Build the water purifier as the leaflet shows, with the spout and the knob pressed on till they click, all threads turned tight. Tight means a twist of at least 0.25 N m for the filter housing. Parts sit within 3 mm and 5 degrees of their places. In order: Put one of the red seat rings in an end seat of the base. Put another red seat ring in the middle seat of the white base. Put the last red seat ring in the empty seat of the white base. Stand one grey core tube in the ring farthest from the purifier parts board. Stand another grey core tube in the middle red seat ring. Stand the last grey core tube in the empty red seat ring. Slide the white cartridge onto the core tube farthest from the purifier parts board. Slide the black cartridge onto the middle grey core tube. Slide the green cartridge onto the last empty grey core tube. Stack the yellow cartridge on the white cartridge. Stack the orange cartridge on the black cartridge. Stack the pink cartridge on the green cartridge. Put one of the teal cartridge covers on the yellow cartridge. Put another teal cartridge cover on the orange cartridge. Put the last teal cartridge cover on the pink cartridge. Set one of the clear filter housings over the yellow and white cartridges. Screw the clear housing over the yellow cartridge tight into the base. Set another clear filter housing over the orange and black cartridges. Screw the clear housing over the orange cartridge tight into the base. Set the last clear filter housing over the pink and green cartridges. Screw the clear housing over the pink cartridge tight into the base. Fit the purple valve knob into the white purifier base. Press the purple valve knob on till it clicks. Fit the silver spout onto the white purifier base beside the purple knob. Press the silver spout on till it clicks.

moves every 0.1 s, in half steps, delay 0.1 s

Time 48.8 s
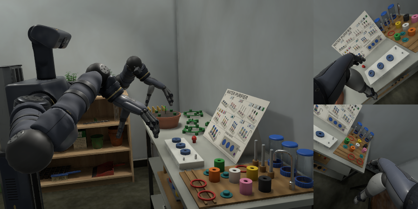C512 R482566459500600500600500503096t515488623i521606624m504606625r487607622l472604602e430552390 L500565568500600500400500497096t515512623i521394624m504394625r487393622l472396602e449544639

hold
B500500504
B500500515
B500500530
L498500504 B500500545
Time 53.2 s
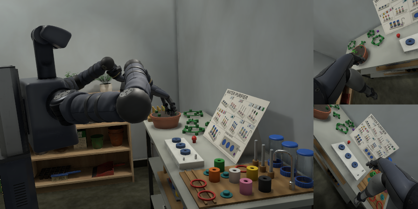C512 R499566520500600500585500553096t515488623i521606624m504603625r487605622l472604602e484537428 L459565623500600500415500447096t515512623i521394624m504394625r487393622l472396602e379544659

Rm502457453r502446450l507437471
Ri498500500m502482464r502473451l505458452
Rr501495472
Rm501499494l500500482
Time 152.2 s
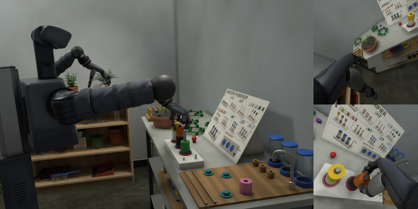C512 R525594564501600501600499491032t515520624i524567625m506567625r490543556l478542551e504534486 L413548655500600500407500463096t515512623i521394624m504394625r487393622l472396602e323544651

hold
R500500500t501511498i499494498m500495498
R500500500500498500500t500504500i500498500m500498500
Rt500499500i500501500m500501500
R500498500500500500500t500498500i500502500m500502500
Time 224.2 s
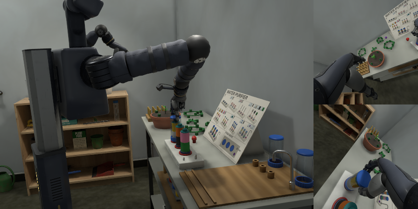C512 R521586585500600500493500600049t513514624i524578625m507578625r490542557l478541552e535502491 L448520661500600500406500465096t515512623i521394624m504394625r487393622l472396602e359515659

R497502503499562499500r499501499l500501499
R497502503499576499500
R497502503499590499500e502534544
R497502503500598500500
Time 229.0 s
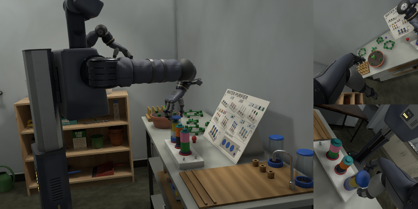C512 R521585586499600500419499441060t515509624i523584626m506584626r490540566l479539560e526523529 L448520661500600500406500465096t515512623i521394624m504394625r487393622l472396602e359516659

R501506499501504499500m500495500
R501504499501510499500t499505500i500495500m500494500
R500502500500514500500t499504500i500501500m500499500
R500502500500522500500t500502500i500499500m500498499
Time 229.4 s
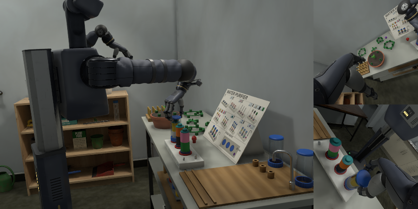C512 R521586586500600501417500444052t515513624i523581626m506580626r490540566l479539560e527524528 L448520661500600500406500465096t515512623i521394624m504394625r487393622l472396602e359516659

R500504500500552500500t502509499i500496499m500495498r500500498l500500498e519504464
R501502499500584500500t502515498i499491499m500492498r500500497
R503502497500600500500t503517498i499491499m500492499l501500497e533502414
R500500497501602501500t502518498i499490499m500491499r500500497
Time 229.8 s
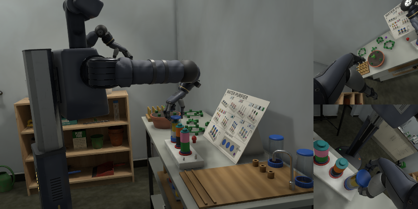C512 R521586586501600500403501477050t515514624i524580625m506579625r490540564l479539558e530525520 L448520661500600500406500465096t515512623i521394624m504394625r487393622l472396602e359516659

R499500499501604501500r500500497l501501497e525492399
R499502499501604501500t503518497i499490499
R499502499500604500500r500500497l500500498e513472413
R499500499500600500500t504518497m500493498l500500498
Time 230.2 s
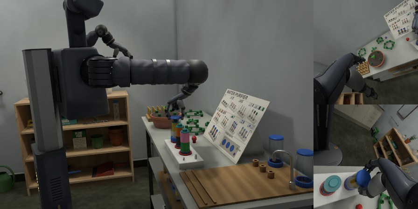C512 R521587586500600500413501550049t514514624i524579625m506577625r490540561l479540555e536523500 L448520661500600500406500465096t515512623i521394624m504394625r487393622l472396602e359515659

R497500500501588501500t504519497r500501497l500500498
R497502500503576500500e497430479
R494500500501566499500t504519497r500501498l500501498
R494500500500556500500
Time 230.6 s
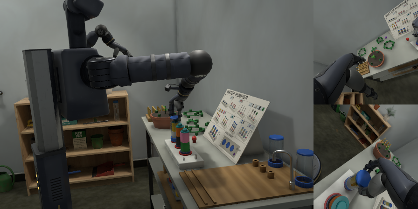C512 R521587586500600500462500593049t515514624i524579625m506577625r490541558l479540553e536512490 L449520661500600500406500465096t515512623i521394624m504394625r487393622l472396602e359516659

R494500500500550500500e494462508
R494502500500550500500r500501499l500501499e502506493
R496502501500554500500
R496502501500566500500e507548496
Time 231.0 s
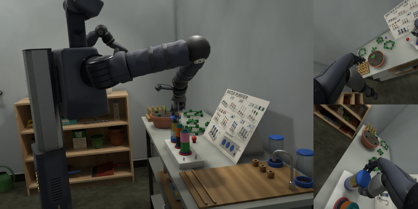C512 R521587585500600500501500600049t513514624i524579625m506577625r490541557l478541551e535504490 L449520661500600500406500465096t515512623i521394624m504394625r487393622l472396602e359515659

R494502503499580499500t506519497r499502499
R496500504501592499500
R496500504501600499500e498530564
R496500504500604497500
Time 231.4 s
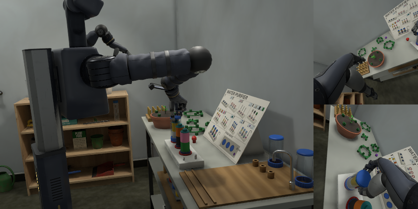C512 R521587585499600500554501584049t514514624i524579625m506577625r490543556l478542551e536513492 L449520661500600500406500465096t515512623i521394624m504394625r487393622l472396602e359515659

R497500505499604499500e485522597
R497500505499604499500e479508599
R498500507499602499500t507519497i498491499
R498500507499580499500e476518575
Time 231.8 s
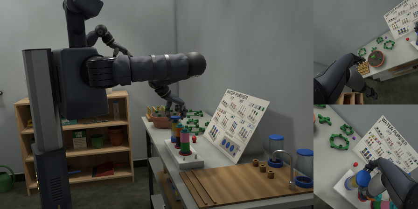C512 R521587585499600501597501524049t514514624i524579625m506577625r490543556l478542551e534517510 L448520661500600500406500465096t515512623i521394624m504394625r487393622l472396602e359515659

R498500507499542499500
hold
hold
hold
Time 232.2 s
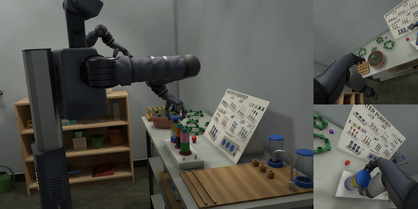C512 R521587585500600500599500487049t514515624i523579625m505578625r490543556l478542551e531519519 L448520661500600500406500465096t515512623i521394624m504394625r487393622l472396602e359515659

R501498507t503509499i500495499m500496499
R501496507499496499500t499500500i500499500m500499500
R501494507500492500500t500498500i500501500m500502500
R500492506500482500500t500498500i500503500m500503500
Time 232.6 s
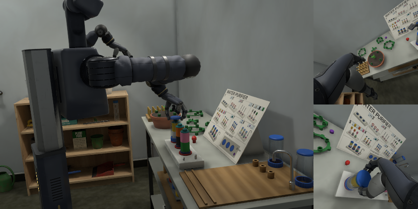C512 R521587585500600500599500489051t513513624i523580625m505579625r490543556l478542551e531519519 L448520661500600500406500465096t515512623i521394624m504394625r487393622l472396602e359515659

R500494503499450499500t501497500i500504500m500504500
R500496500500416497500t500497500e521476433
R500498497500398500500i500501500m501502500r500499502l500499501e523470412
R500500497500394500500t501499500r500498504l500499504
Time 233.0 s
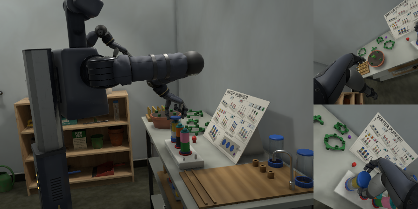C512 R521586586500600500597500522057t514511624i523584625m505582625r490543556l478542551e534516512 L448520662500600500406500465096t515512623i521394624m504394625r487393622l472396602e359515659

R500500497500394500500i501500500r500499503l500499503e512480411
R500500500500394500500r500498506l501499505
R500500500501400501500r500500504e500472441
R500500500501406501500r500500504l500500503e496454466
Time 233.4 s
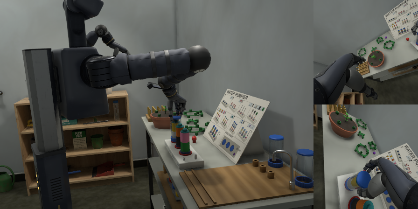C512 R520586586500600499554501584059t515510624i524584625m506583625r490541560l478540554e536511494 L448520661500600500406500465096t515512623i521394624m504394625r487393622l472396602e359515659

R501498499503422500500r500500502l500500502
R504496502503438500500r500500502
R504500502500448500500l501500501
R503500503500448500500r500500502l501500501e506542492
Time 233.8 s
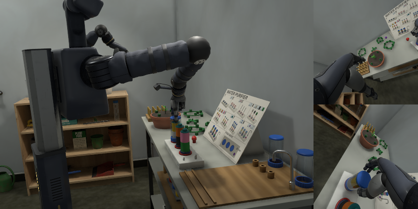C512 R521586585500600500495500600059t515510624i524584625m506583625r490541564l478540558e535504490 L448520661500600500406500465096t515512623i521394624m504394625r487393622l472396602e359515659

R500500500500446500500r500499501e509574486
R500500497500436500500e507590493
R501500499500424500500l500499501
R500502500500412500500
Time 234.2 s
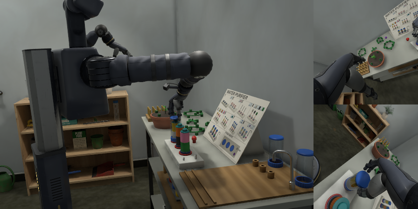C512 R521586585500600499453500588059t515509624i524584625m506583625r490540566l479540559e537516489 L448520661500600500406500465096t515512623i521394624m504394625r487393622l472396602e359515659

R499500501501402499500
R499500501500396500500e489524587
R500500500500394500500
R500500500500394500500
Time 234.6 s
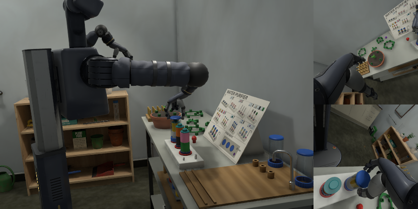C512 R521586586500600500407500536059t515509624i524584625m506583625r490540566l478539560e536526501 L448520661500600500406500465096t515512623i521394624m504394625r487393622l472396602e359515659

R499500499500394500500e470492599
R500500500500394497500e466478597
R501498501499394496500
R500500500497420497500
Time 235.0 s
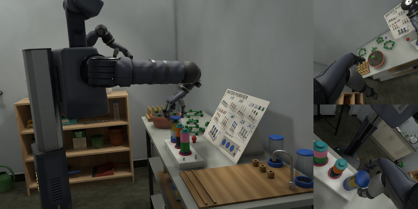C512 R520586586499600501408499461059t515509624i524584625m506583625r490540566l478539560e530525521 L448520661500600500406500465096t515512623i521394624m504394625r487393622l472396602e359515659

R501500499497462497500
hold
hold
hold
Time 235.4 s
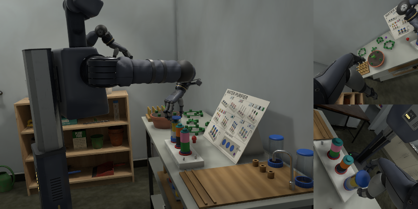C512 R520586586500600500421500438059t515509624i524584625m506583625r490540566l478539560e526525529 L448520661500600500406500465096t515512623i521394624m504394625r487393622l472396602e359515659

hold
R500502500t500505500i500495500m500495500
R500504500
R501506499500504500500t500505500i500495500m500495500
